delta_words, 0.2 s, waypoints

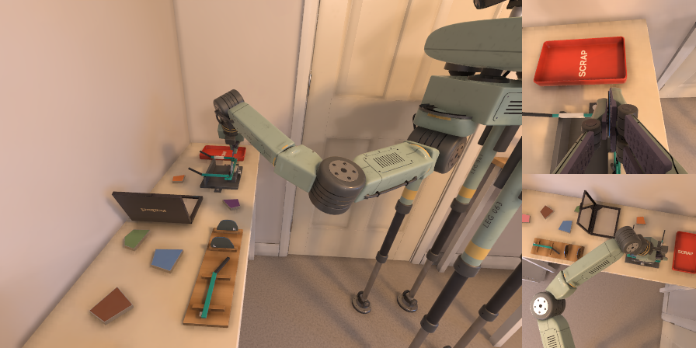R -90 341 823, -3 76 65, 100 8 -5, 1. Base. Camera 440, 2 48 87, 100 -3 0

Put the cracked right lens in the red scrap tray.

R left 6 down 2 away 50 tipaway 1 tipleft 8 close 1 B500500500
